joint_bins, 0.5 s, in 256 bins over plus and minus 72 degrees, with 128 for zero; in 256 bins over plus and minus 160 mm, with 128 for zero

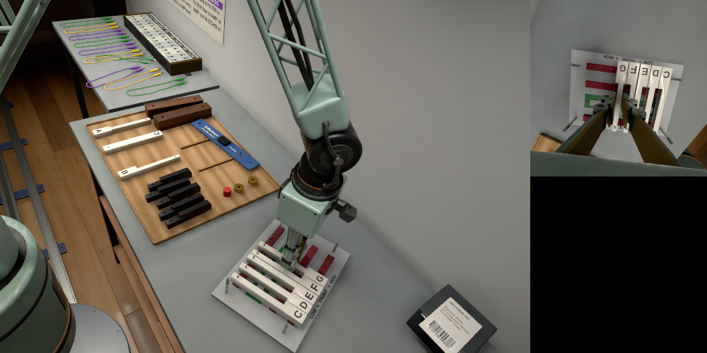R joints 35 31 120 0 29 -140, 557 -368 59, 0 0 -100, -97 -26 0, 15. Torso joints 25. Base. Camera 142 -604 732, 55 48 -69, 74 -66 13

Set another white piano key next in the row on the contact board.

118 119 136 128 130 132 22 128 128 128 128
